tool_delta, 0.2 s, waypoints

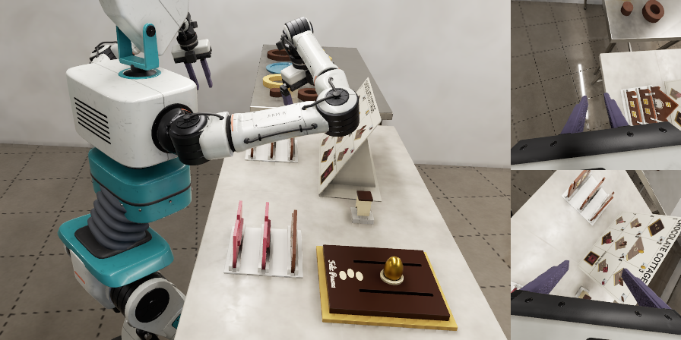R 181 468 1248, 27 92 30, 84 -38 40, 128. L -178 518 1624, 23 93 30, 97 -22 -7, 40. Base. Camera 736, 1 47 88, 100 -2 0

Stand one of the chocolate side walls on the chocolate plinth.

R499500500500500500500 L500500500500500500500 B500500551
